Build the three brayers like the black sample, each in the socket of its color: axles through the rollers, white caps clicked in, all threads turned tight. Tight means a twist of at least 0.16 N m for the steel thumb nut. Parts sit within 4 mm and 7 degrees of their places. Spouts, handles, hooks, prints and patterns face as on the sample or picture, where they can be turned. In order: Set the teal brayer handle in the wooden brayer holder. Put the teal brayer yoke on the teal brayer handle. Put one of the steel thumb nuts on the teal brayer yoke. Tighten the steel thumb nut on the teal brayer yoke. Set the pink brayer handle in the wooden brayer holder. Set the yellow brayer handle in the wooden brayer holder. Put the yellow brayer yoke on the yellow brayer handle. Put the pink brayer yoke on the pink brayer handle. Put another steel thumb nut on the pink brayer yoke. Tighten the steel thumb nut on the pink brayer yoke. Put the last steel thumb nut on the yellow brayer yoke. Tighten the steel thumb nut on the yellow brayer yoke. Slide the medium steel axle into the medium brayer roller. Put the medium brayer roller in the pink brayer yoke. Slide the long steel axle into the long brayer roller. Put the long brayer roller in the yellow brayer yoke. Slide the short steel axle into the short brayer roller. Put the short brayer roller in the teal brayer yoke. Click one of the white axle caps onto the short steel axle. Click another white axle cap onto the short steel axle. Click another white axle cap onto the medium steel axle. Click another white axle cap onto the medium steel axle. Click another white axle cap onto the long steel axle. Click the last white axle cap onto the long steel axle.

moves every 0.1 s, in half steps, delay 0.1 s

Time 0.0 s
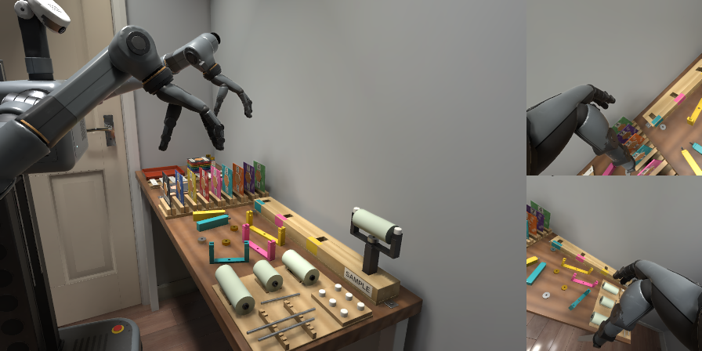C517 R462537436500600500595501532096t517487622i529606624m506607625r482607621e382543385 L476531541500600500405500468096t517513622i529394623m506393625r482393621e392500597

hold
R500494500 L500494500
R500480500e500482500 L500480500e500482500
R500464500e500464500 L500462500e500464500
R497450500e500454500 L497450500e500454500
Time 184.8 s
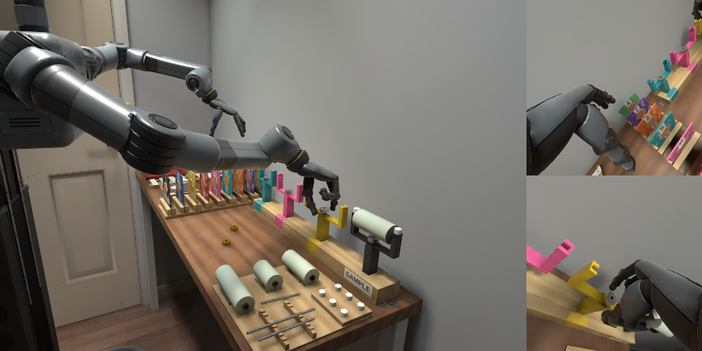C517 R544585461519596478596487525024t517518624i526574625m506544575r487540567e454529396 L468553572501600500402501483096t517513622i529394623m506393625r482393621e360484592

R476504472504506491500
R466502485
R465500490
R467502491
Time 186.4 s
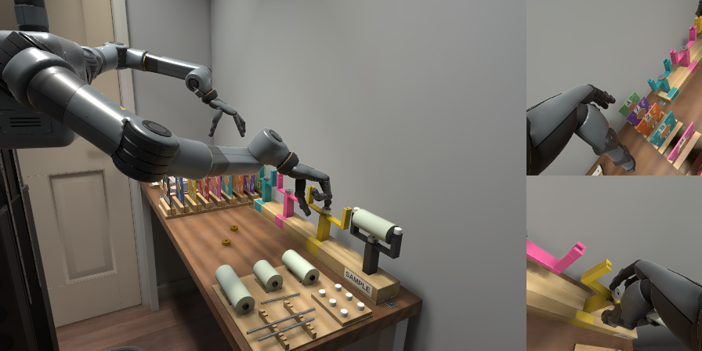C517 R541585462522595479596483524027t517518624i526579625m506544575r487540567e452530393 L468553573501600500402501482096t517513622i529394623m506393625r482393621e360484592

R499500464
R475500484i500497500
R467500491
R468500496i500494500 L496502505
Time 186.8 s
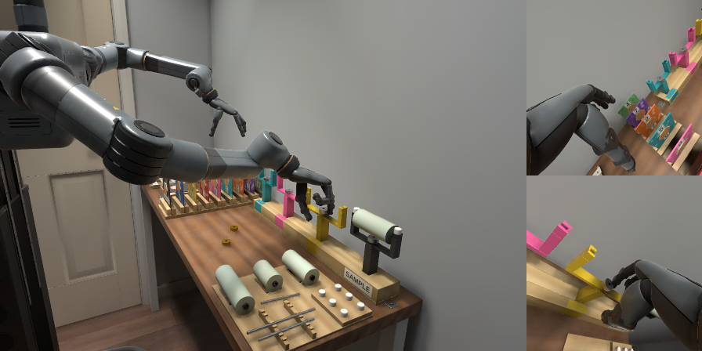C517 R538585455522595479596483522026t517518624i526577625m506544575r487540567e450530388 L468553571501600501402501483096t517513622i529394623m506393625r482393621e361484592

R479498509
R486498527i500496500 L497500500
R486500537 L499498502
R488502541i500501500
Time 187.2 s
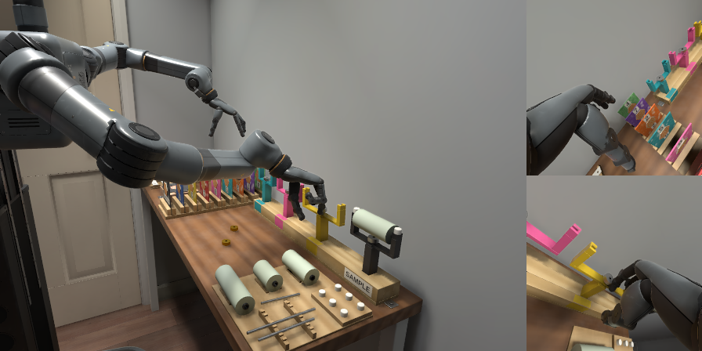C517 R534585458522595479596482522023t517518624i526571625m506544575r487540567e450532388 L468553571501600501401501483096t517513622i529394623m506393625r482393621e361484592

R506500529i500502500
R524498515i500502500
R529500508e514490522
R528500506 L502500494
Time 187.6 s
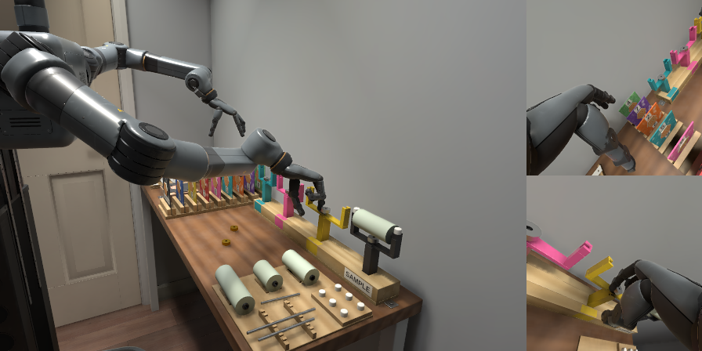C517 R537585464522595479596483523023t517518624i526572625m506544575r487540567e452531394 L467553573501600500402501482096t517513622i529394623m506393625r482393621e360484592

R521500491i500503500
R514500473
R514500463i501503500
R513500458 L501498496
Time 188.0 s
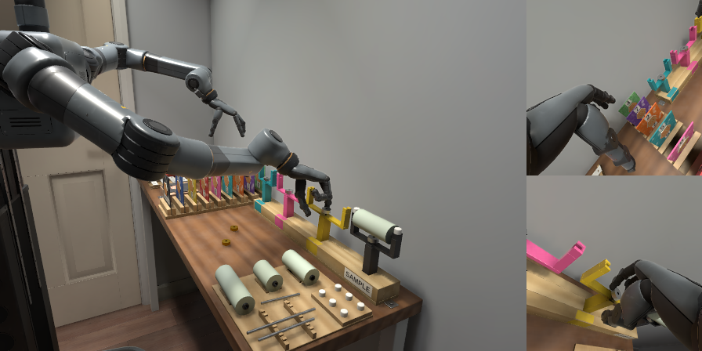C517 R541585462522595479596483523026t517518624i526577625m506544575r487540567e452530393 L467553573501600500402501482096t517513622i529394623m506393625r482393621e360484592

R498500466 L500496493
R476500482i500498500
R467500491i500497500 L499500502
R468498496 L496500505
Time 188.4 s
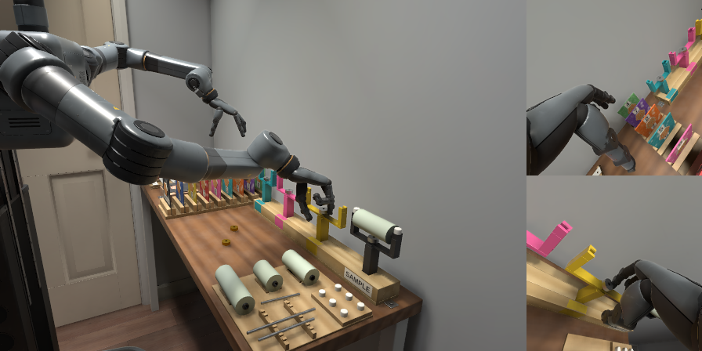C517 R538585455522595479596483522026t517518624i526577625m506544575r487540567e450530388 L468553571501600501401501483096t517513622i529394623m506393625r482393621e361484592

R479498509i500496500
R486500527 L497500500
R486502537i500498500 L499500502
R486502539
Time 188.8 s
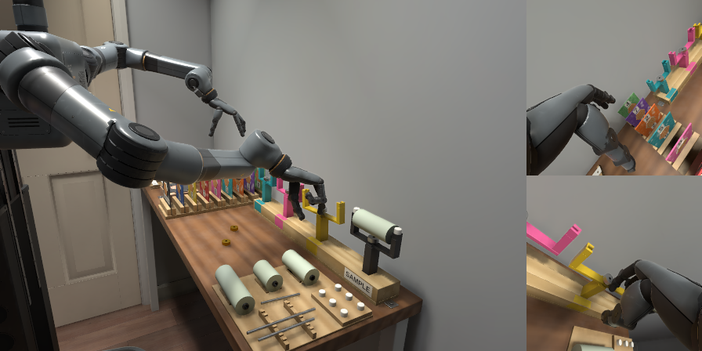C517 R534585458522595479596482522023t517518624i526572625m506544575r487540567e450532389 L468553571501600501401501483096t517513622i529394623m506393625r482393621e361484592

R507500528i500502500
R525498513e514492522
R530498507i500502500e515490523 L501498496
R528500506
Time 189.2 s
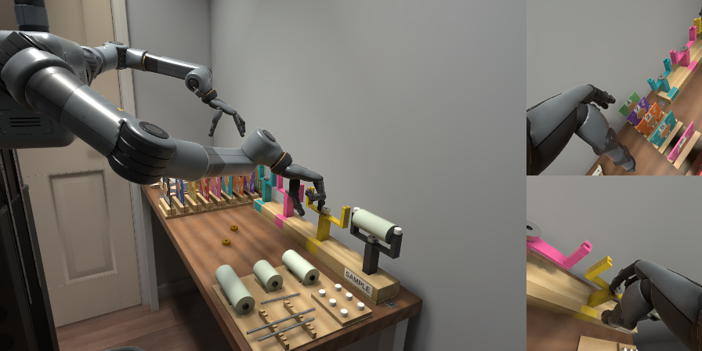C517 R537585464522595479596483523023t517518624i526571625m506544575r487540567e452531394 L467553573501600500402501482096t517513622i529394623m506393625r482393621e360484592

R520500493
R513500475i501504501 L503500500
R514500463
R516500457i500501500
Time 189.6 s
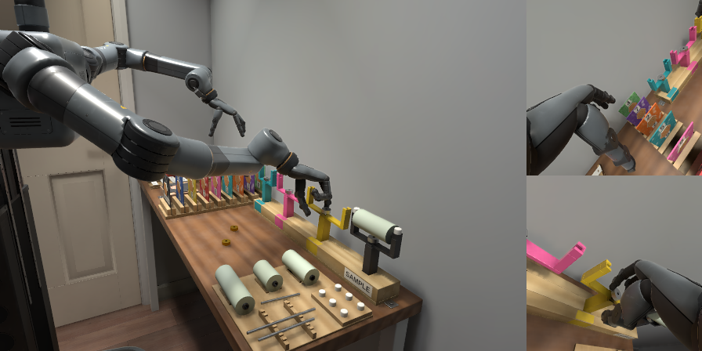C517 R541585462522595479596483524026t517518624i526578626m506544575r487540567e452530393 L467553573501600500402501482096t517513622i529394623m506393625r482393621e360484592

R499500464 L500498493
R476500482i500498500
R467500491i500497500 L499500502
R468500496 L495500506
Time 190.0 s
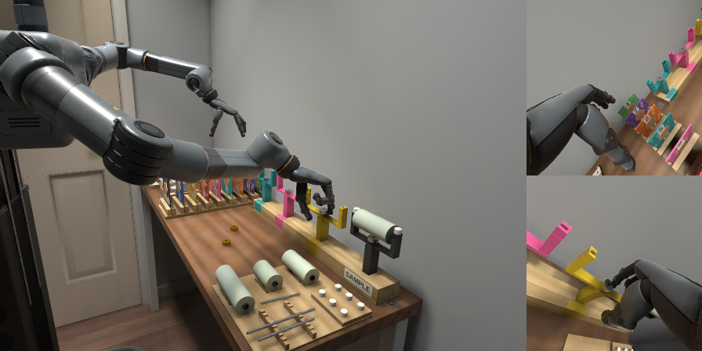C517 R538585455522595479596483522026t517518624i526577626m506544575r487540567e450530388 L468553571501600501401501483096t517513622i529394623m506393625r482393621e361484592

R477500508i500496499 L496500505
R486500527i500496499 L497500500
R486500537e509500519
R486500539
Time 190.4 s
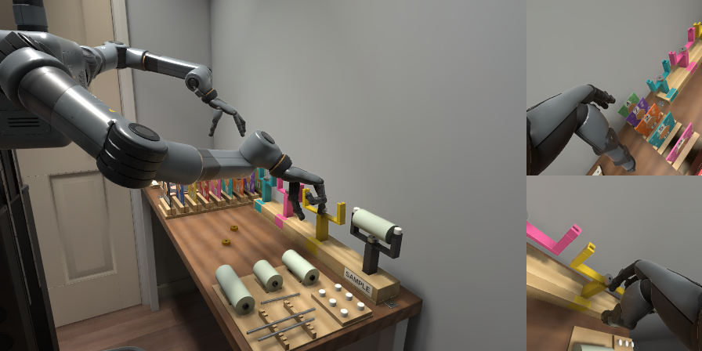C517 R534585459522595479596482522023t517518624i526572624m506544575r487540567e450531389 L468553571501600501401501483096t517513622i529394623m506393625r482393621e360484592

R506500526
R522502514i500502501
R530500507 L502498497
R528498506
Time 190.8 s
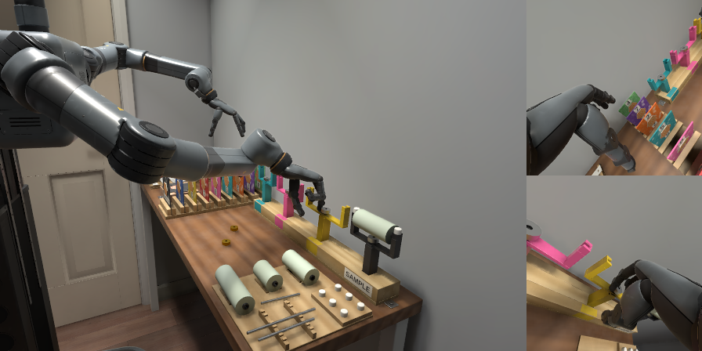C517 R537585464522595479596483523023t517518624i526572625m506544575r487540567e452531394 L467553573501600500402501482096t517513622i529394623m506393625r482393621e360484592

R523498492i501503500
R516500475
R514500463i501504500
R513500458
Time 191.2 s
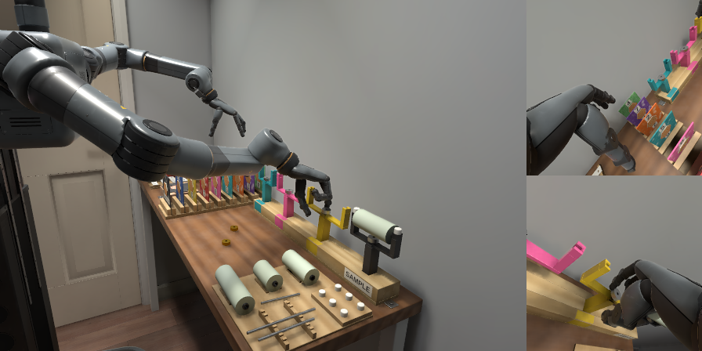C517 R541585462522595479596483524026t517518624i526578625m506544575r487540567e452531393 L468553573501600500402501482096t517513622i529394623m506393625r482393621e360484592

R497500463i500497500 L500498493
R476500482
R467500488i500497500 L499500502
R467500488i500494500e490496470 L496500505
